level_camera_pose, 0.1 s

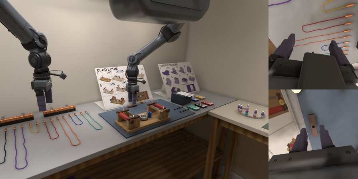R -7 408 1109, 0 100 0, 58 0 -82, 34. L -411 298 749, 0 100 0, -19 0 98, 94. Base. Camera 457, 1 28 96, 100 -2 0
R498602527500600500558500418034 L397574437500600500481500598094 B500500500

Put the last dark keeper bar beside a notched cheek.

R498607527500600500558500418027
